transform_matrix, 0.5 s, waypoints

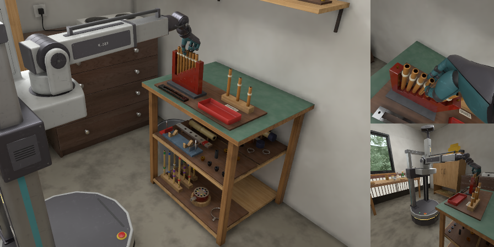R 805 85 226, 1 23 -97, 100 -4 0, 16, tips 15 31 122, 24 62 123, 6 62 123, -9 32 78, -18 32 70. Base. Camera -367 -1175 828, 58 63 -52, 75 -67 4
matrix: 0.035 0.999 0.005 0.805 0.972 -0.035 0.231 0.085 0.231 -0.003 -0.973 0.226; gripper: 0.016; thumb: 0.015 0.031 0.122; index: 0.024 0.062 0.123; middle: 0.006 0.062 0.123; ring: -0.009 0.032 0.078; little: -0.018 0.032 0.070
base: 0.000 0.000 0.000

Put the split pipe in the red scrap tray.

gripper: 0.000; thumb: 0.017 0.055 0.112; index: 0.022 0.049 0.119; middle: 0.005 0.048 0.117; ring: -0.009 0.031 0.074; little: -0.016 0.031 0.066
